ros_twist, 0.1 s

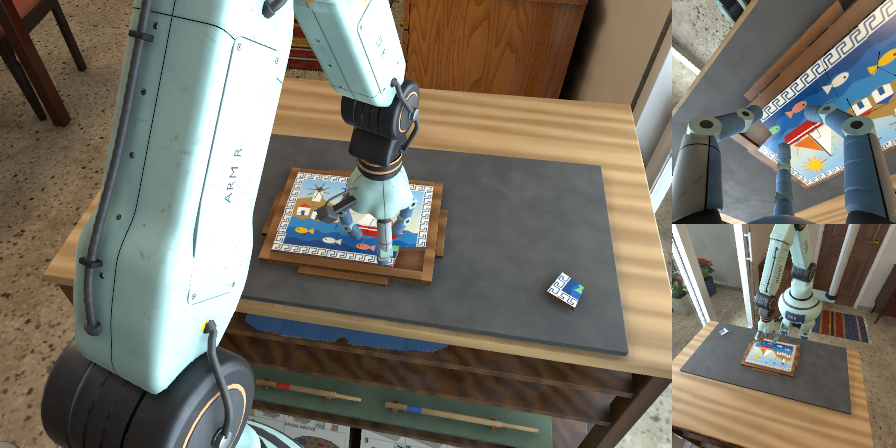R 384 -83 57, 0 0 -100, 92 39 0, 55, tips 0 -36 146, 31 17 147, -30 18 146. Base. Camera -158 -209 718, 63 22 -75, 28 -96 -5

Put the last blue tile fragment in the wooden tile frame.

twist: {linear: {x: -0.005, y: -0.107, z: 0.065}, angular: {x: 0.00, y: 0.00, z: -0.18}}
gripper: {position: 0.056}
thumb: {thumb_x: 0.000, thumb_y: 0.000, thumb_z: 0.000}
index: {index_x: 0.000, index_y: 0.000, index_z: 0.000}
middle: {middle_x: 0.000, middle_y: 0.000, middle_z: 0.000}
cmd_vel: {linear: {x: 0.000, y: 0.000}, angular: {z: 0.00}}
